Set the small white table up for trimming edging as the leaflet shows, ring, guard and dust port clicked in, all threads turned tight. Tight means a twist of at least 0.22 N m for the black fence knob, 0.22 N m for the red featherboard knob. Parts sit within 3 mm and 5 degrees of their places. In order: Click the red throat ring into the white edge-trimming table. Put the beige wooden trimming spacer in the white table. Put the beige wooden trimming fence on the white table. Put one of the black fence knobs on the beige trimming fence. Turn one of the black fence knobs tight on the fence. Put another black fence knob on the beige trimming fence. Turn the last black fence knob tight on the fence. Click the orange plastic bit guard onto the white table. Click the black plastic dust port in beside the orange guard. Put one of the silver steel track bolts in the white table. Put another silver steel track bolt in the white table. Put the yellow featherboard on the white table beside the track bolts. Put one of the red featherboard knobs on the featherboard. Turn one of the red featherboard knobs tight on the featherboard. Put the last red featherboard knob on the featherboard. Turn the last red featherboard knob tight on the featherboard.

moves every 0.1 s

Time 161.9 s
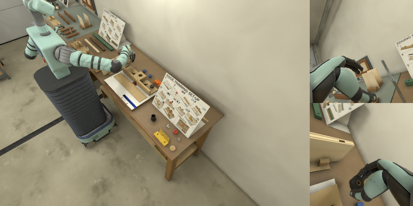C552 R456764577501600501535499594029t513517604i520559605m505558605e439704484 L269754685551561561499571429061t512497604i518424605m504424605e235742571

R492509467
R494513477
R497514486
R498508494
hold
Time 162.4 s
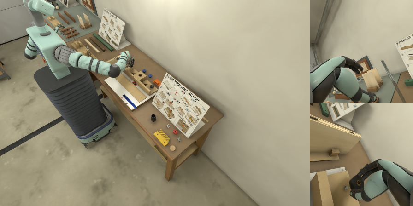C552 R454770567500600500535500594029t513517604i520559605m505558605e438705475 L269754685551561561499571429061t512497604i518424605m504424605e235742571

hold
hold
R500505499
R501512500
R501514500
R501513500
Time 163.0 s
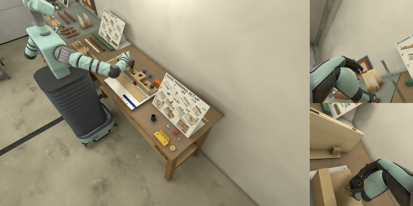C552 R454774567500600500535500594029t513517604i520559605m505558605e437708476 L269754685551561561499571429061t512497604i518424605m504424605e235742571

R500510500
R500506499
R500504499
R500503499t500514497i500493499
hold
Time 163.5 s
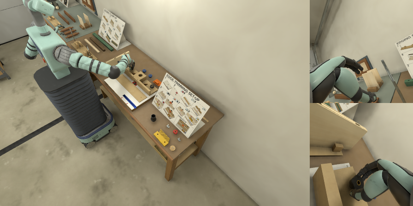C552 R454779567500600500535500594029t513517604i520559605m505558605e436710477 L269754685550561561499571429061t512497604i518424605m504424605e235742571

hold
hold
R500501499500508500500
R500501499500516500500
R500500499500518500500
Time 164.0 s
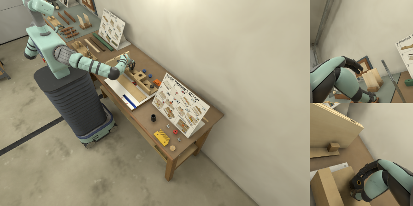C552 R454779567500600500549500587029t511517604i521559605m505558605e435712476 L269754685551561561500571429061t512497604i518424605m504424605e235742571

R500500499500518500500
R501501499500519500500
R501500499500519499500
R501500499500519499500
R501500499500519500500e497508507
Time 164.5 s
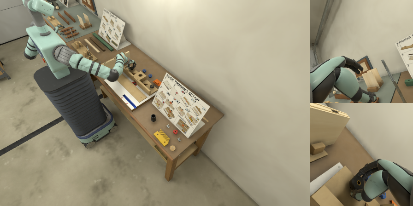C552 R454779567500600500573499568029t511517604i521559605m505558605e433719478 L269754685551561561500571429061t512497604i518424605m504424605e235742571

R501500499500518500500
R501500499500518500500t503514497
R501500498500519500500
R501500498499518499500t503511498i499495499m500496499
R501500499499511499500t500504500i500498500m500499500
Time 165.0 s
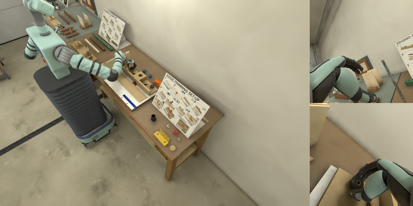C552 R454779567500600500593500538029t512517604i521559605m505558605e431723483 L269754685551561561500571429061t512497604i518424605m504424605e235742571

Rt499500500i500501500m500501500
Rt499499500m500502500
Rt499499500i500502500m500502500
Rt500498500i500503500m500503500
Rt500495500i500507500m500507500
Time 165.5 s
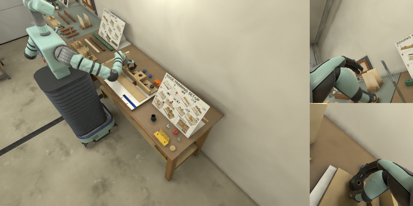C552 R455779566501600500593500537035t511514605i521562605m505561605e430724484 L269754685551561561499571429061t512497604i518424605m504424605e235742571

Rt501492500i500508500m500509500
Rt501495500i499506500
Rt501498500
Rt501501500
Ri500501500
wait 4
R500497499
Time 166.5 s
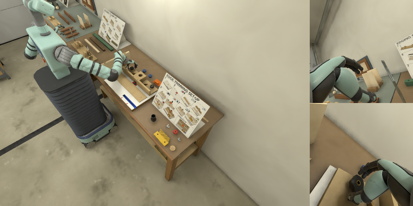C552 R455779567501600500593500537048t513509605i520570605m505569605e430724484 L269754685551561561499571429061t512497604i518424605m504424605e235742571

R500489499
R500480499
R499476499
R499478500
R500486499
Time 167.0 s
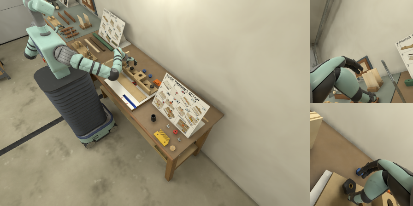C552 R455770567501600500593499537048t513509605i520570605m505569605e432721483 L269754685551561561499571429061t512497604i518424605m504424605e235742571

hold
hold
hold
Rt504502500i500503500m500501500
Rt526515499i501516498m500510501
Rt543535488i501531491m500531499
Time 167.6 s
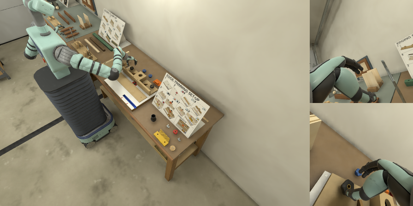C552 R455769566501600500593499537048t520512605i520574605m505572606e432720483 L269754685551561561499571429061t512497604i518424605m504424605e235742571

Rt541553473i502539483m499548489
Rt517560462i501530483m499543484
Rt491549467i501521484m499524486
Rt487527481m499510491
Rt492510493i500504496m499503497
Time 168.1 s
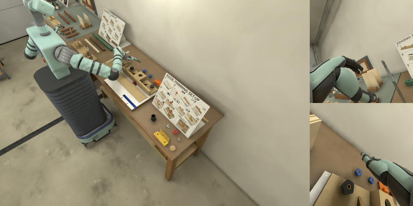C552 R455769566501600500593500537025t551584564i522619583m504624591e432720483 L269754685551561561499571429061t512497604i518424605m504424605e235742571

Rt497498504i501494506m500482511
Rt493491511i502488511m500434512
Rt486485514i502478516m501412480
Rt480484511m501433451
Rt483492504
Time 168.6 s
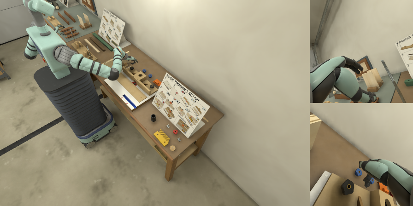C552 R455769566501600500593500537000t533570579i524598599m505533568e432720483 L269754685551561561499571429061t512497604i518424605m504424605e235742571

Rt491494502i500493503
Rt498498500m500501493
Rt500497501m500501497
R500499499500497501500
R500499498500493501500
